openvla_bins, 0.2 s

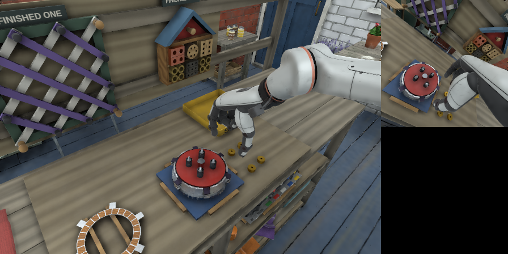R 107 37 664, -2 78 62, -64 -49 59, 56, tips 22 13 177, 22 121 178, 9 62 105, -14 57 94, -31 55 85. Base. Camera 614, 3 -78 -63

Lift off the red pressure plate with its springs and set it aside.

111 130 125 128 128 128 83 128 132 125 128 122 122 128 128 128 128 128 128 128 128 128 128 128 128
